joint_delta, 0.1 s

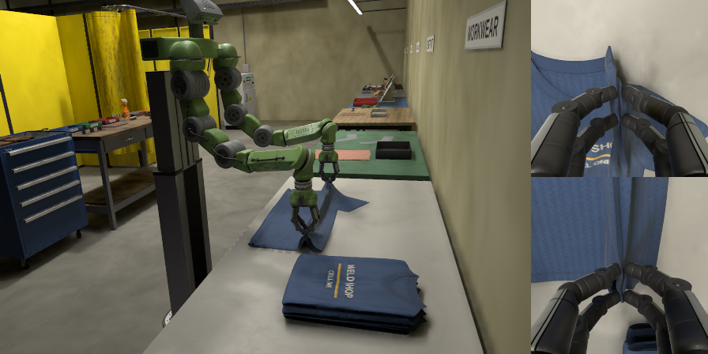R joints 18 9 36 53 140 120 121, 547 -343 878, 3 0 -100, 100 0 3, 1, tips 18 -4 147, 18 13 147, -18 12 147, -18 -6 147. L joints 8 9 29 65 136 126 -52, 548 260 877, 2 0 -100, 100 -1 2, 2, tips 18 10 147, 18 -9 146, -18 -7 146, -18 10 147. Torso joints 791. Base. Camera 805 -1618 1448, -28 92 -28, 96 28 -5

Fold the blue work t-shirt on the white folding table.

R509442546548484537471499t500526483i500463478m500463476r500533477 L503446541549478537475498t500475485i500536477m500534477r500464477
